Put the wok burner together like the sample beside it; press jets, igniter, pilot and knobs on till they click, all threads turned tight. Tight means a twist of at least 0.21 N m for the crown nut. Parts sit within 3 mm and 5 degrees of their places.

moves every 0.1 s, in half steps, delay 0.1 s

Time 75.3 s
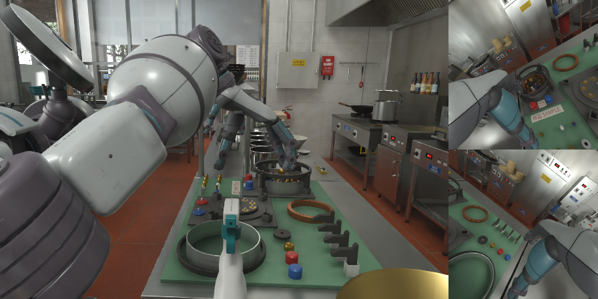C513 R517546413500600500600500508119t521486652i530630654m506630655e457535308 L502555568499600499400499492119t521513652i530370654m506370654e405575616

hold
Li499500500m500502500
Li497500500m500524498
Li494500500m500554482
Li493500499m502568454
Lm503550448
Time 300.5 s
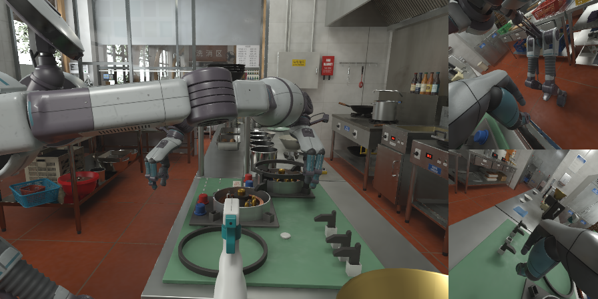C513 R570577475500600493499493400012t521535653i523581655m509555592e492513425 L441596522499600500553500585009t521463653i523421655m509446592e384532623

R556542421499526498500e502544506
R534550451499516498500e504554505
R512552482
R502532499
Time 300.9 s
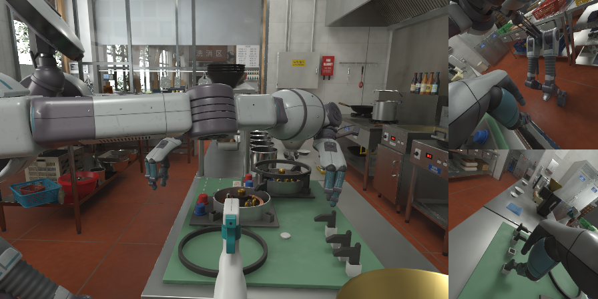C513 R579586461499600494482494402012t521535653i523581655m509555593e493521426 L442596522499600500553500585009t521463653i523421655m509446592e384532623

R499510503
hold
hold
R500524500t500501500i500498500
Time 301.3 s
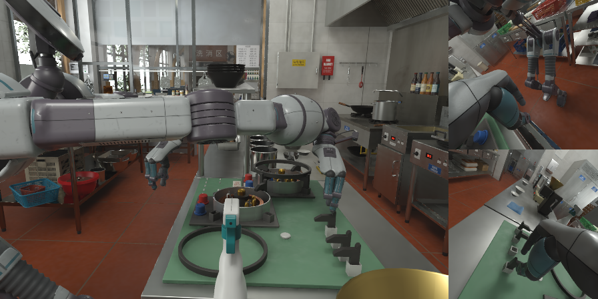C513 R579588461500600493482493402012t521535653i523581655m509555593e493524426 L441596522499600500553500585009t521463653i523421655m509446592e384532623

R500544500t500505500i500495500
R500548500
R502534499t500504500i501494500
R500518500t500504500i501494500
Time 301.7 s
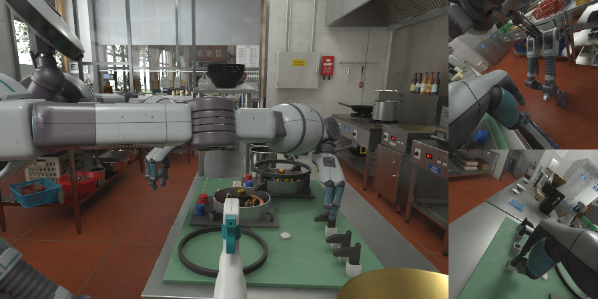C513 R579596461499600493482493402006t521539653i524576655m509555593e493527427 L442596522499600500553500585009t521463653i523421655m509446592e384532623

Rt500504500i501495500
Rt500504500i501494500
Rt500502500i500499500
Rt500505498i501493497m500500499
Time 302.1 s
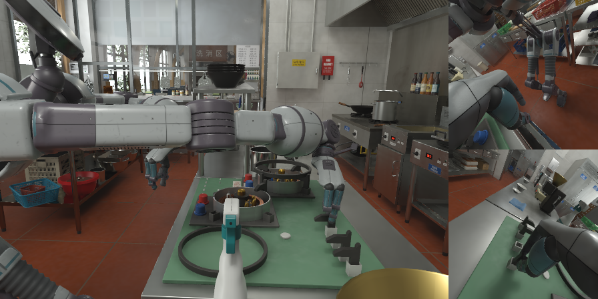C513 R579598461500600493482493402001t522542653i524572656m509555593e493529427 L441596522499600500553500585009t521463653i523421655m509446592e384532623

Rt501512496i502487495m500499496
Rt502517494i503482493
Rm500500496
Rm500500496
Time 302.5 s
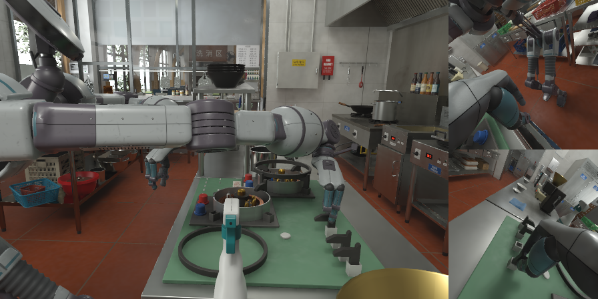C513 R579598461500600493482493402000t522543653i525570655m509554589e493529427 L441596522499600500553500585009t521463653i523421655m509446592e384532623

R500496500m500500496
R500490500m500500496
R500470500m500500496
R496452502500502500500
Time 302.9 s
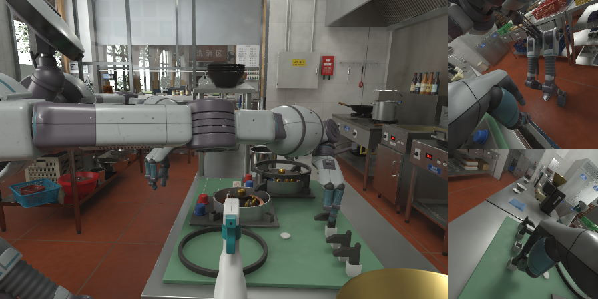C513 R579597461500600493482493402000t522543653i525570655m509554585e493528427 L441596522499600500553500585009t521463653i523421655m509446592e384532623

R477444512500510500500m500500496e501458497
R454450524500522500500e495436504
R429466532499536503500e491428519
R412480539500546504500m500501498e487432521
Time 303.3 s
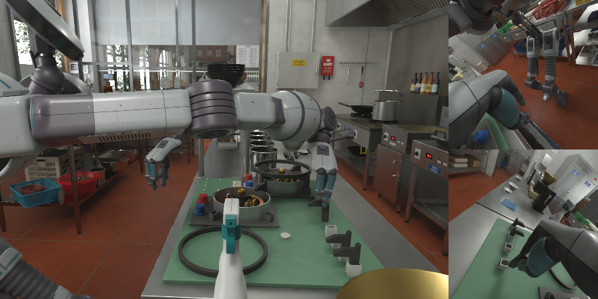C513 R573587464500600493472494404000t522543653i525570655m509554580e493519426 L441596522499600500553500585009t521463653i523421655m509446592e384532623

R405486542500554504500e489444515
R403488542502560504500e493458503 Le498500501
R401490543502560506500e501476482
R397492545502556506500e511500452
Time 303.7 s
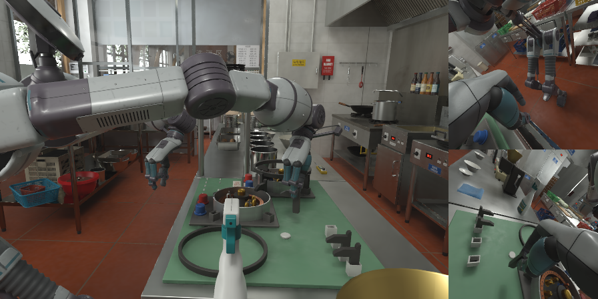C513 R553584474497600495437494423000t521543653i525570655m509555579e491506428 L441596523499600500553501585009t521463653i523421655m509446592e384532623

R416502537502542506500e512516452
R445518523502526506500
R472522512502514504500
R490510506
